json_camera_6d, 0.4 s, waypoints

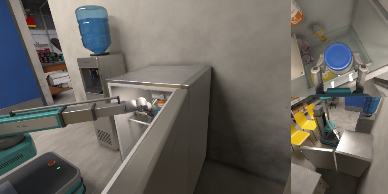R 107 121 988, 67 38 63, 60 23 -77, 44. Camera 1036, -10 -93 -34
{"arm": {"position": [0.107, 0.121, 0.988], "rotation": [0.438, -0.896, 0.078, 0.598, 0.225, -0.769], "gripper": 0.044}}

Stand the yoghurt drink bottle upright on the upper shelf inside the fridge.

{"arm": {"position": [0.106, 0.121, 0.988], "rotation": [0.438, -0.896, 0.078, 0.598, 0.225, -0.769], "gripper": 0.070}}
